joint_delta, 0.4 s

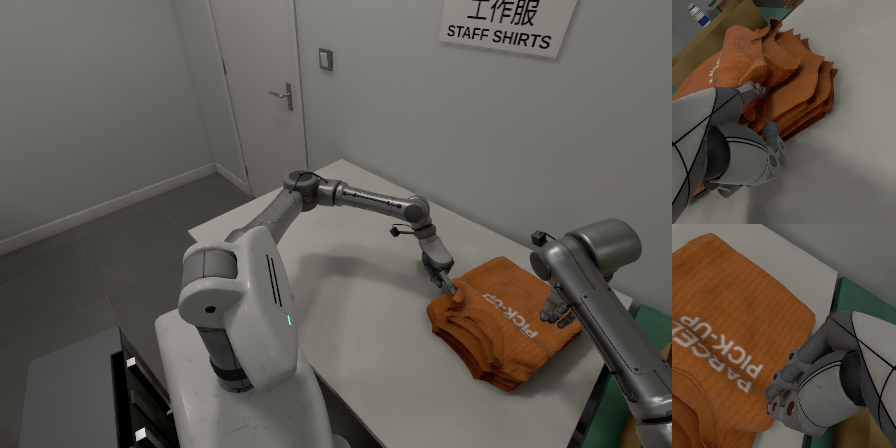R joints 79 49 -51 105 78 -102 69, 647 -133 198, -34 1 -94, 94 0 -34, 0, tips 17 43 134, 25 54 135, 6 54 134, -11 55 131. L joints 69 59 -66 99 114 -56 -45, 638 160 24, 0 -7 -100, -3 100 -7, 0, tips 27 -86 102, 30 -155 104, 6 -43 72, -11 -40 63. Torso joints 593. Base. Camera 52 -257 792, 40 67 -63, 85 -53 -2

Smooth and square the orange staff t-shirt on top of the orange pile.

Rt499501499i500498500m500500500 L500495501492499498497500t500500500i500500500m500500499r500500500 B500500500
